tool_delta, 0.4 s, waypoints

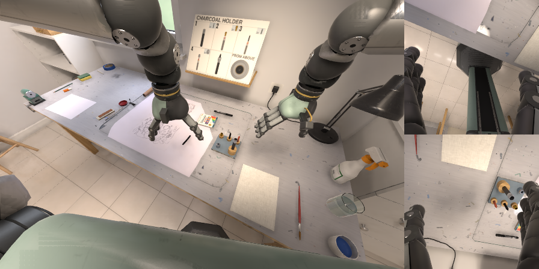R 273 356 309, 0 100 0, -99 0 13, 126, tips 0 -75 145, 23 74 147, 0 74 147, -23 74 147. L -81 328 275, 0 100 0, 99 0 -13, 126, tips 0 76 145, 23 -74 147, 0 -74 147, -23 -74 147. Base. Camera 650, 0 77 64, 100 0 0

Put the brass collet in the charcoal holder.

R499501500500500500500 L501499500500500500500 B543612425
